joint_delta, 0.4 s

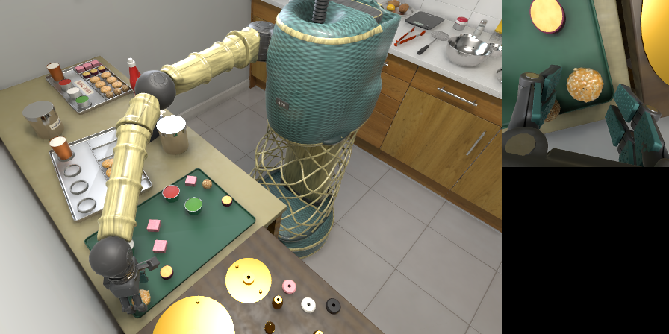R joints 96 0 63 48 114 74 -100, 949 110 57, 0 0 -100, 60 80 0, 68. Torso joints 609. Base. Camera 978 536 938, -50 -44 -74, -68 74 2

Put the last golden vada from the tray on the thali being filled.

R485499496496493488500500 B500500500
